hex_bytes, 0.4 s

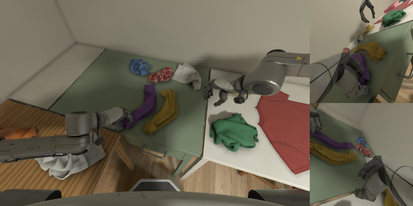R 262 486 377, 0 100 0, -54 0 84, 34, tips 14 26 134, 25 76 136, 7 76 135, -12 76 131. L -147 588 309, 13 98 13, -70 19 -69, 31, tips 14 -26 134, 25 -73 136, 7 -73 136, -11 -74 131. Base. Head 0 53. Camera 1389, 0 80 60, 100 0 0

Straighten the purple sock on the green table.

7FE804803800800800AB98008008008008008008008008008008008008017B680A800800800DB580B7C380180085A80180085E80180084D800800800800800800
